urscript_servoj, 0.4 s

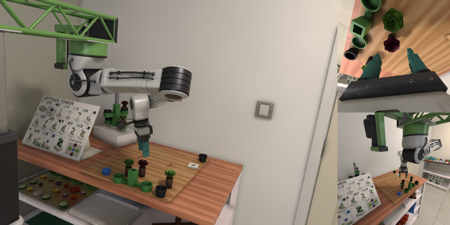R joints 96 99 -111 143 -113 70 -84, 537 -156 133, 13 -12 -98, 70 71 1, 66. Torso joints 499. Base. Camera -458 -707 570, 89 40 -21, 43 -90 10
servoj([1.6839, 1.7302, -1.9456, 2.5043, -1.9684, 1.2279, -1.4726])
rq_move(75)
set_torso([0.499])
set_base([0.000, 0.000, 0.0000])

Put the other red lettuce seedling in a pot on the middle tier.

servoj([1.6861, 1.7140, -1.9776, 2.5001, -2.0043, 1.2248, -1.4714])
set_base([0.000, 0.000, -0.0002])
